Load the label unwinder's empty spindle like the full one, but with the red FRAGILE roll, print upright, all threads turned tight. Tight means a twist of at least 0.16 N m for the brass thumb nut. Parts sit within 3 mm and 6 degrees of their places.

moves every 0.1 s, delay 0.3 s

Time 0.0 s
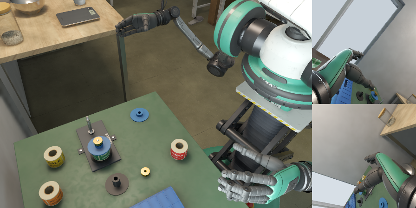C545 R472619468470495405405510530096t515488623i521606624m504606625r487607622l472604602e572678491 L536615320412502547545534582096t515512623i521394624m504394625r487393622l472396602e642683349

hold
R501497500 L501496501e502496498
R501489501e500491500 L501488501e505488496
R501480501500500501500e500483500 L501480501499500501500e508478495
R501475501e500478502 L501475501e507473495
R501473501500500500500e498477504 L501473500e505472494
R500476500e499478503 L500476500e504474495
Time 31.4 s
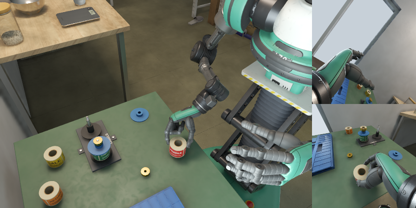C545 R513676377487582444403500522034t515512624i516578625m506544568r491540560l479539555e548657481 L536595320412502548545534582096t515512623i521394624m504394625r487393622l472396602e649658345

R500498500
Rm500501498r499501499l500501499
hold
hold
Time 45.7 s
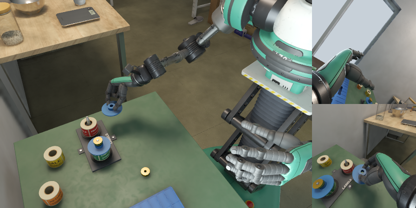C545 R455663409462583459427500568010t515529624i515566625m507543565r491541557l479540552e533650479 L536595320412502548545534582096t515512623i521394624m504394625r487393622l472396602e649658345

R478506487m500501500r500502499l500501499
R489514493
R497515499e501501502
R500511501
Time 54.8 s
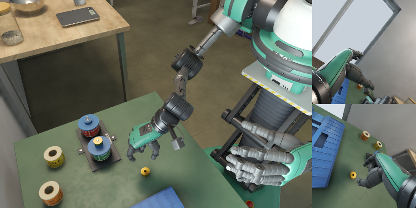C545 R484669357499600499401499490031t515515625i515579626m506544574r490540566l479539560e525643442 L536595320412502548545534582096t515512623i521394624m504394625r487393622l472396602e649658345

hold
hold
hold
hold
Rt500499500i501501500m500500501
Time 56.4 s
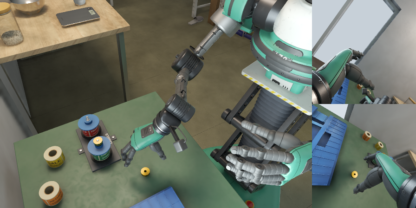C545 R485669356500600500401500488096t516488623i523605624m506603626r490540566l479539560e526643441 L536595320412502548545534582096t515512623i521394624m504394625r487393622l472396602e649658345

R500515498t500515501i500488501m500488500
R500523498i500489500m500488500
R500528498t500508499i500491499m500488500
R500525499t500510500i500491500m500488500
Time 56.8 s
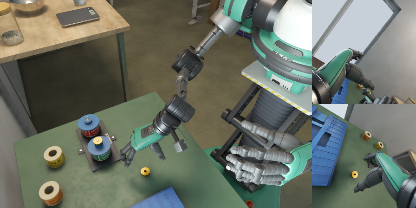C545 R485670356500600500401500488094t515493625i524602626m506603625r490540566l479539560e526643441 L536595320412502548545534582096t515512623i521394624m504394625r487393622l472396602e649658345

R500519500t500507500i500490500m500488500
R500510500t500506500i500495500m500495500
R501505500t500504500i500496500m500496500
Rt500504500i500499500
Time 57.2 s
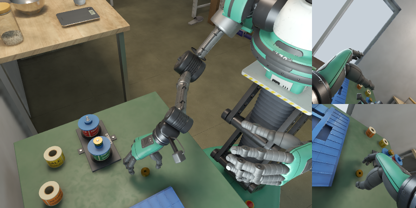C545 R485681355500600500401500487066t515507624i524588625m506588625r490540566l479539560e528645441 L536595320412502548545534582096t515512623i521394624m504394625r487393622l472396602e649658345

Rt500499500m500499500
Rt500503500i500498500m500498500
Rt499500500i500499500m501500500
hold
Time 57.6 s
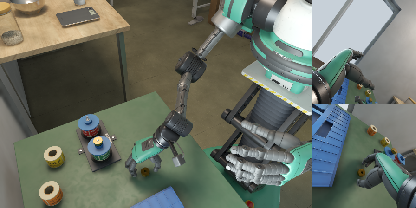C545 R485684355500600500401500487051t515514625i524581626m506580625r490540566l479539560e529646442 L536595320412502548545534582096t515512623i521394624m504394625r487393622l472396602e649658345

Rt500499500
hold
Rm499500500
Rt500502500i500498500m499498500
R500500500t500503500
R500501500t500510499i500495499m500495499r500500499l500501499
R500503500t500502500i500498500m500498500r500500501l500501500
R500504500t500507499i500495499m500496499r500500499l500500499
R500504500t500497500i500501500m500500501r500500501l500500501
R501504500i500501500m500501500
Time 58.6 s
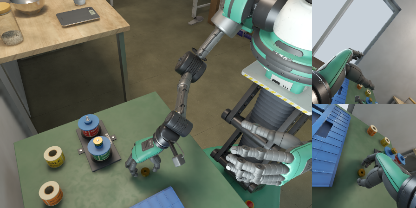C545 R485684355500600500401500487045t515517624i524577625m506578625r490540566l479539559e529646442 L536595320412502548545534582096t515512623i521394624m504394625r487393622l472396602e649658345

R501504500
R500504500
hold
R500499500
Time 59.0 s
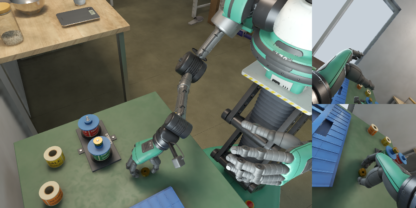C545 R485686355500600500401500487040t515520624i524575625m506575625r490540566l479539559e530646442 L536595320412502548545534582096t515512623i521394624m504394625r487393622l472396602e649658345

hold
hold
hold
R500500501
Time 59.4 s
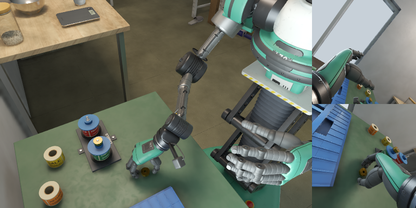C545 R485687355499600500401499487044t515518624i524576625m506576625r490540566l479539560e530646442 L536595320412502548545534582096t515512623i521394624m504394625r487393622l472396602e649658345

hold
Rt500504500i500496500m500497500
Rt500505500i500495500m500496500
R500499501m500496500
Rt500504500i500496500m500496500
Rt500503500i500496500m500496500
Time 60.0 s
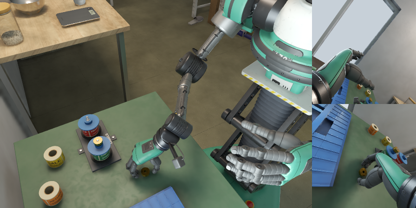C545 R485687355500600500401500487043t515518624i524576625m506576625r490540566l479539560e530646442 L536595320412502548545534582096t515512623i521394624m504394625r487393622l472396602e649658345

Rt500503500i500496500m500496500
Rt500503500i500496500m500496500
Rt500503500i500496500m500496500
Rt500504500i500496500m500496500
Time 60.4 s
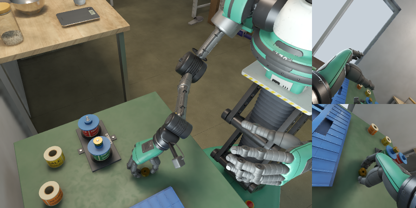C545 R485687356500600500401500487032t515523624i524570625m506571625r490540566l479539560e530646442 L536595320412502548545534582096t515512623i521394624m504394625r487393622l472396602e649658345

Rt500499500i500498500m500496500
Rt500505499i500498499m500499499r500500499l500500499
Rt501513497i499495498m500496498r500500497l500500498
R499497501t502521494i499492498m500493497l501500497
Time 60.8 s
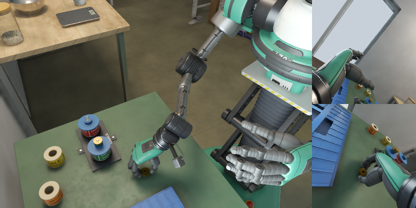C545 R485687356500600500401500487026t515526624i524566625m506567625r490540566l479539560e530646442 L536595320412502548545534582096t515512623i521394624m504394625r487393622l472396602e649658345

R498490505m500492497r500500497
R495483511i499490498m500490497r500500497l501501497
R490479521i498490497r500500497
R484478531r500500497l500500498
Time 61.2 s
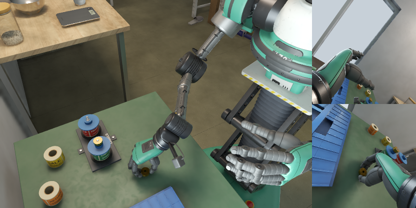C545 R485687356500600500401500487023t515527624i524565625m506566625r490540565l478539558e530646442 L536595320412502548545534582096t515512623i521394624m504394625r487393622l472396602e649658345

R481479537t501518495r500500497l500500498
R479481540
R475481540r500501497l500501498e488493532
R471482537e487490529
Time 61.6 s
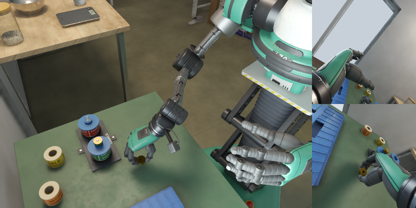C545 R481678364500600500401499487022t516528624i524564625m506566625r490540561l479540555e527646449 L536595320412502548545534582096t515512623i521394624m504394625r487393622l472396602e649658345

R466482533e488488523
R462482528r499501499l500501498
R459482523
R457483519
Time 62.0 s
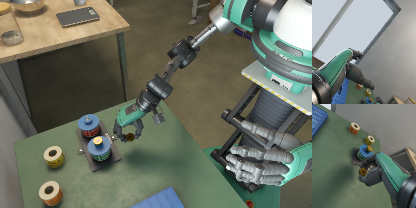C545 R471670381500600500401500487022t516528624i524564625m506566625r491541557l479541553e522643463 L536595320412502548545534582096t515512623i521394624m504394625r487393622l472396602e649658345

R454484516r500502499
R455485513
R459487512
R466492510
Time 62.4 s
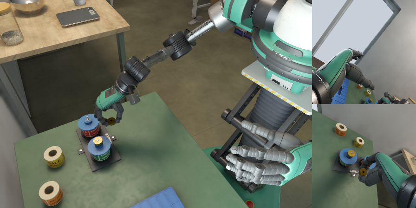C545 R453662392500600500401500488022t516528624i524564625m506566625r490542557l478542551e517638467 L536595320412502548545534582096t515512623i521394624m504394625r487393622l472396602e649658345

R479500506
R490505503
R496505501
hold
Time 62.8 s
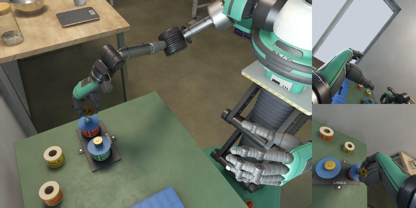C545 R437657397501600500401501488022t516528624i524564625m506566625r490543556l478542551e512632465 L536595320412502548545534582096t515512623i521394624m504394625r487393622l472396602e649658345

hold
hold
hold
hold
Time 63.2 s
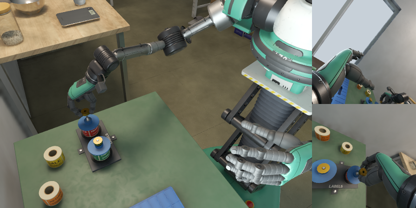C545 R433659399501600500401501488022t516528624i524564625m506566625r490543556l478542551e512631464 L536595320412502548545534582096t515512623i521394624m504394625r487393622l472396602e649658345

hold
R500500499
R500502498
R501503498
R501504499
R500505500
R500505500
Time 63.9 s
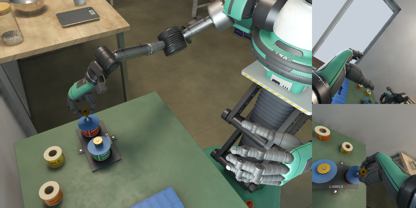C545 R433659398500600500401500488022t516528624i524564625m506566625r490543556l478542551e512631464 L536595320412502548545534582096t515512623i521394624m504394625r487393622l472396602e649658345

R500504500
R500504500
R501505500
R500499500
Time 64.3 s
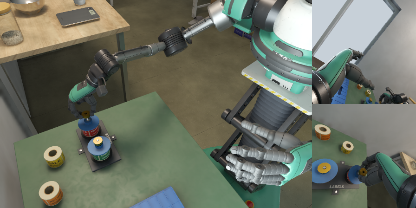C545 R433662398500600500401500488022t516528624i524564625m506566625r490543556l478542551e513632464 L536595320412502548545534582096t515512623i521394624m504394625r487393622l472396602e649658345

hold
hold
Rt501519494i499493498m500491496
hold
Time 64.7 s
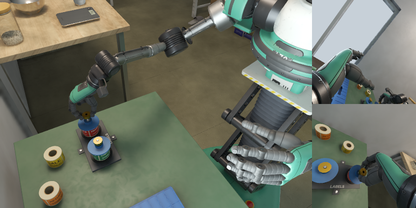C545 R433662398500600500401500488022t515528624i524564625m506566625r490543556l478542551e513632463 L536595320412502548545534582096t515512623i521394624m504394625r487393622l472396602e649658345

hold
R500499500
R501498500
R500497501
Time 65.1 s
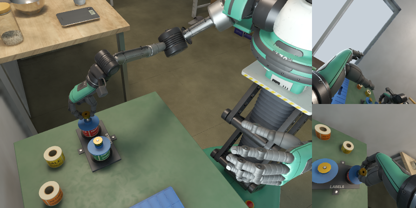C545 R433662398500600500401500488022t515528624i524564625m506565625r490543556l478542551e513632463 L536595320412502548545534582096t515512623i521394624m504394625r487393622l472396602e649658345

R500499501
R500501500
R501503500
R501505500
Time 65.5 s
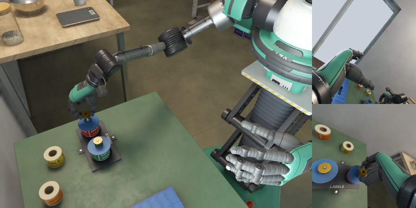C545 R433661398500600500401500488022t515528624i524564625m507566625r490543556l478542551e513632464 L536595320412502548545534582096t515512623i521394624m504394625r487393622l472396602e649658345

R500506500
R500499500
hold
hold
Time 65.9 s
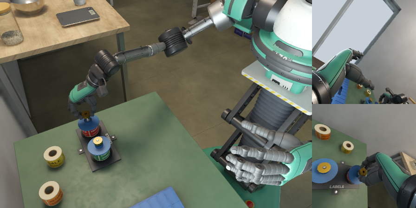C545 R433662398500600500401500488022t515528624i524564625m507566625r490543556l478542551e513632464 L536595320412502548545534582096t515512623i521394624m504394625r487393622l472396602e649658345

hold
hold
hold
hold
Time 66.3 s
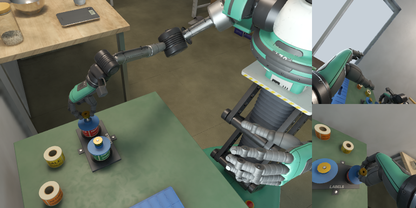C545 R433662398500600500401500488022t515528624i524564625m507566625r490543556l478542551e513632464 L536596320412502548545534582096t515512623i521394624m504394625r487393622l472396602e649658345

R499500499
hold
R501501499
R502501499t502518495i499492498m499489496
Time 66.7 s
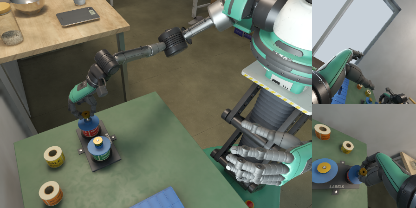C545 R433662398500600500401500488022t515528624i524564625m507566625r490543556l478542551e513632464 L536595320412502548545534582096t515512623i521394624m504394625r487393622l472396602e649658345

R502500500
R502500501
R500500503
R499500503
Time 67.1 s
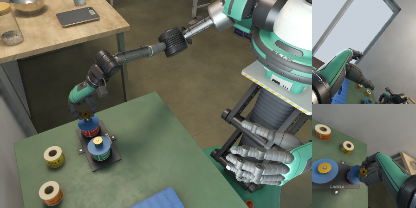C545 R433662398500600500401500488022t515528624i524564625m506566625r490543556l478542551e513632463 L536595320412502548545534582096t515512623i521394624m504394625r487393622l472396602e649658345

R498500502
R498501501
R498501500
R498501499
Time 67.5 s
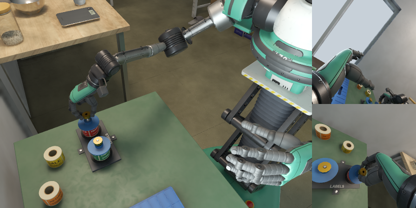C545 R433662398500600500401500488021t517528624i524564625m506565625r490543556l478542551e513633464 L536595320412502548545534582096t515512623i521394624m504394625r487393622l472396602e649658345

R499500499
R500500499
R500500500
R500500501
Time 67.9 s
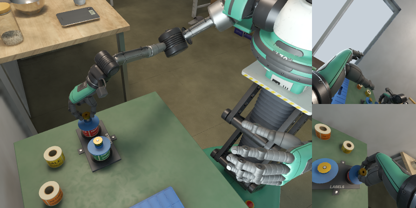C545 R433663398500600500401501488021t517527624i524563625m506565625r490543556l478542551e513632463 L536595320412502548545534582096t515512623i521394624m504394625r487393622l472396602e649658345

R500500502
Rt499519494m500491496
hold
hold
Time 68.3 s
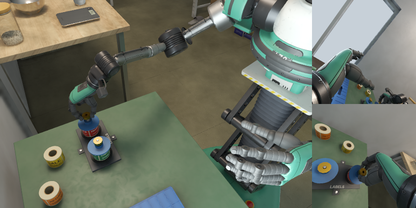C545 R433663398500600500401500488021t517528624i524563625m506565625r490543556l478542551e513633463 L536595320412502548545534582096t515512623i521394624m504394625r487393622l472396602e649658345

hold
R500502500
R501503500
R501505500
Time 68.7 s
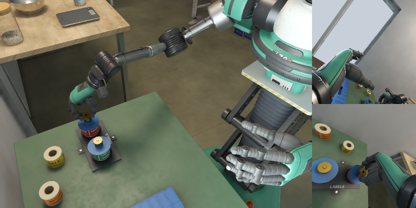C545 R433663398500600500401500488021t516528624i524563625m506565625r490543556l478542551e513633464 L536595320412502548545534582096t515512623i521394624m504394625r487393622l472396602e649658345

R500505500
R500505501
R500499500
R500499501500500500500
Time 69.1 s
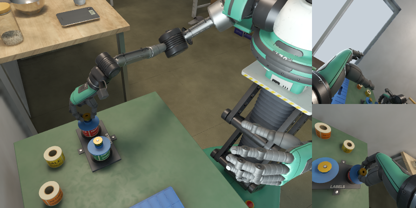C545 R433665398500600500401500488021t516528624i524563625m506565625r490543556l478542551e513633464 L536595320412502548545534582096t515512623i521394624m504394625r487393622l472396602e649658345

hold
hold
hold
hold
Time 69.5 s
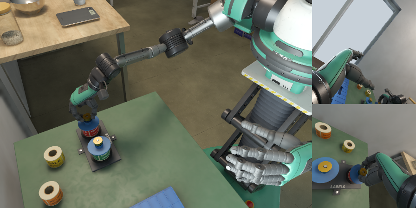C545 R433665398500600500401500488021t516528624i524563625m506565625r490543556l478542551e513633464 L536595320412502548545534582096t515512623i521394624m504394625r487393622l472396602e649658345

Rt500517495i499493498m500492497
Rt500508498i499497499m500496499
Rt500499500i500501500m500501500
Ri500501500
Rt500499500i500501500m500502500
Rt500498500i500502500m500502500
Rt500496500i500504500m500504500
Ri500504500m500502500
R500500500i500504500m500502500r500499502l500499501
Rt499499500r500497503l500498504
Rt499500500i499501500r500498507l501498506
